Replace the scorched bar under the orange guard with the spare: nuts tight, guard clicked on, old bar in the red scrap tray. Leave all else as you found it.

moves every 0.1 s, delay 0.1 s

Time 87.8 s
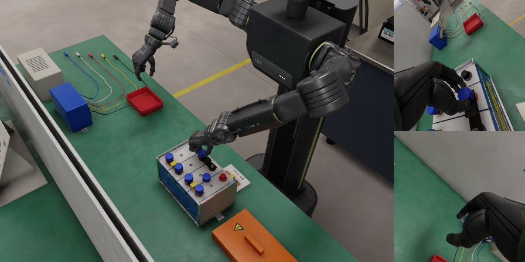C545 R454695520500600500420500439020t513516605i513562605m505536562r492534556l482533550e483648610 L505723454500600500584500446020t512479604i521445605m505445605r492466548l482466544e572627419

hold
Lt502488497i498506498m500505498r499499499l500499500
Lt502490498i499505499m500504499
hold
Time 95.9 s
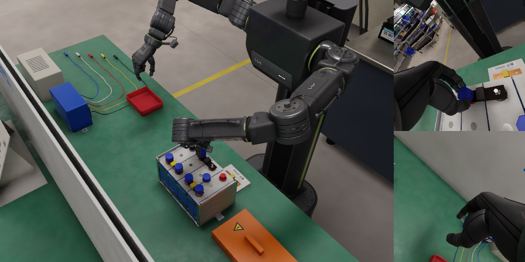C545 R454695520500600500420500439020t513516605i513562605m505536562r492534556l482533550e484648610 L505723454500600500464500407020t512478604i520445605m506446605r492466552l483467547e562655418

L502499499500432501500m499505498r500500498l500500498e544483474
L502499499500425501500t501488497i499506498m499506498r500500498l500500498
L502499499501422501500t502487497i499507499m499507498r500500498
L501499501502425502500r500499498l500499498
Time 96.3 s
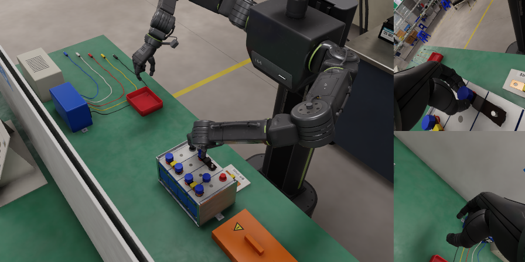C545 R455695520500600500420500439020t513516605i513562605m505536562r492534556l482533550e484648610 L505723454500600497539497408020t512477604i520444605m505446605r492467550l482467545e575648411

L501499502502435502500i499508498
L501498501503453502500e480432533
L502498500503473502500
Lt503485496i499505499m500504498r499499499l500499500e491479515
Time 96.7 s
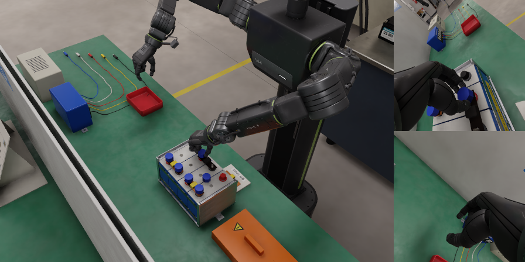C545 R454695520500600500420500439020t513516605i513562605m505536562r492534556l482533550e483648610 L505723454500600500584500445020t511479604i520446605m505447605r492466548l482466543e573628418

hold
hold
L501499501499500500500
hold
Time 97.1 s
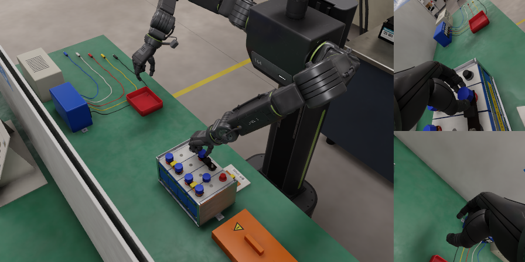C545 R454695520500600500420500439020t513516605i513562605m505536562r492534556l482533550e484648610 L505723454499600500586501448020t511478604i520445605m505446605r491465548l482465543e572625420

hold
hold
hold
L501499501500500500500e505508493
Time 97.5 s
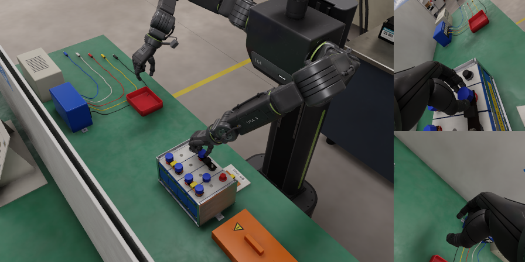C545 R454695520500600500420500439020t513516605i513562605m505536562r491534556l482533550e484648610 L505723454499600500586500448020t511478604i520445605m505446605r491465548l482465543e571625420

Le509515487
Le515523481
Le519532477
Le522540475
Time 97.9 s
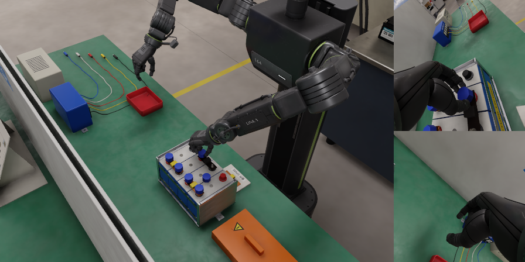C545 R454695520500600500420500439020t513516605i513562605m505536562r492534556l482533550e484648610 L505723454500600500585500448020t511478604i520445605m505446605r491465548l482465543e575630416

L501499501500494500500e522541477
L502500501500482500500e520542481
L502500501500469500500
L501499500499459501500
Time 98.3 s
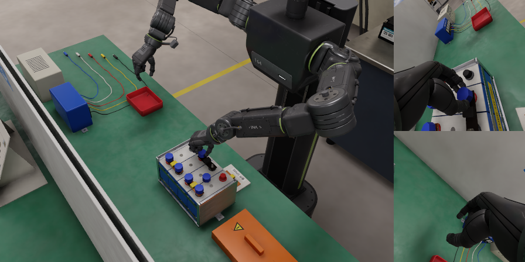C545 R454695520500600500420500439020t513516605i513562605m505536562r492534556l482533550e484648610 L506723454501600500592499460020t509478604i520445605m504445605r491465548l482465543e581642409

L500499500499448501500t506486497i499507498m500507498r500499499l500500499e498531496
L500498500499438502500
L500498500499430502500e468522511
L500498501499427502500e452503522
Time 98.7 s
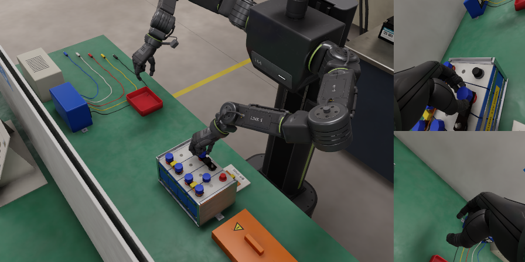C545 R455695520500600500420500439020t513516605i513562605m505536562r492534556l482533550e484648610 L506723454502600500598498519020t511477604i520445605m504445605r491464547l482465542e579651409

L500499501499426502500e439479535
L500499502499426502500e431455552
L501498501498425501500e431444566
L501498501497425500500e438448573
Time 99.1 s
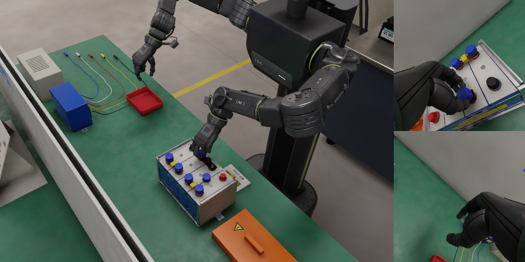C545 R455695520500600500420500439020t513516605i513562605m505536562r492534556l482533550e483648610 L506723454501600502555498584019t511477604i520445605m504445605r491464547l482465542e560642422

L501498500497425500500t506487496e449460571
L500498500497425500500e459474566
L500498500498425500500e468485557
L500498501499429500500e475492549
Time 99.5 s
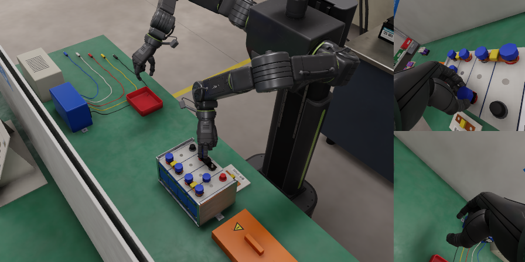C545 R454695520500600500420500439020t513516605i513562605m505536562r492534556l482533550e483648610 L506723454501600500478500597020t513478604i520445605m504446605r491464547l482465542e546631442

L499498501499448500500
L499498501499470501500
hold
L500498500500495500500t502487496
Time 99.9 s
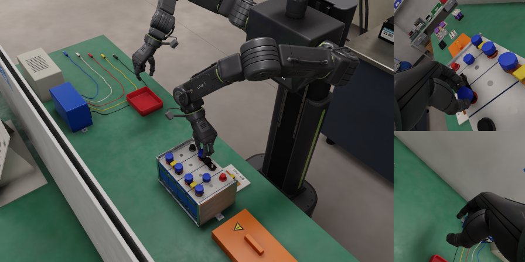C545 R454695520500600500420500439020t513516605i513562605m505536562r492534556l482533550e483648610 L506723454500600500438500578020t513477604i520444605m504446605r491464547l482465542e542630450

L500498500500498500500
hold
Lt502490498i499506498m501505498
Lt501497499i500502499m500502499
L500497500500504501500t500501500i500499500m499500500
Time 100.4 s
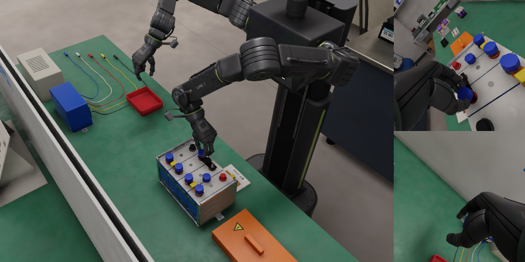C545 R454695520500600500420500439020t513516605i513562605m505536562r492534556l482533550e483648610 L506723454501600500436501577020t512477604i520444605m505445606r491464547l482465542e542630450

L501495499500524500500t500501500i500499500m499499500e507496489
L500494499500547500500t500502500i500499500m500498500e514496476
L501494499500565500500t500503500i500498500m501498500e520491471
L500496500500574501500t500505500i500496500m501494499r500501501l500500501e523484474
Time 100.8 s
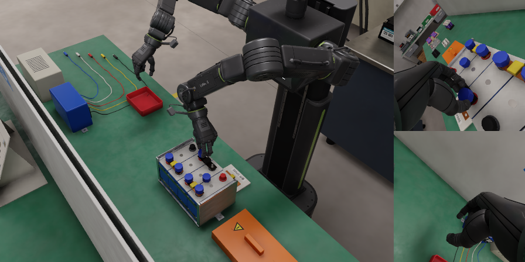C545 R454695520500600500420500439020t513516605i513562605m505536562r492534556l482533550e483648610 L505721454501600500470500595025t512480604i520442605m504443606r491464547l482465542e545629445

L501498501501578500500l500501503e528488468
L502499503500579500500t501502501m501497500r500502505l501502505e538506448
L502499502500579500500t501500500r500501504l501501503e547517438
L502499501500579501500e557530432
